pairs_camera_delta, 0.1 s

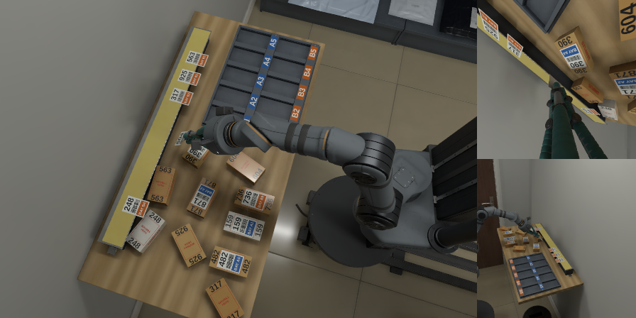R -140 -61 1046, -64 0 77, 66 50 56, 5. Camera 1028, 0 -34 -94

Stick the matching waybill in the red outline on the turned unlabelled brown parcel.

position x=+52 y=+16 z=+0 rotation rx=-2.0 ry=+5.9 rz=+3.2 grip=-5
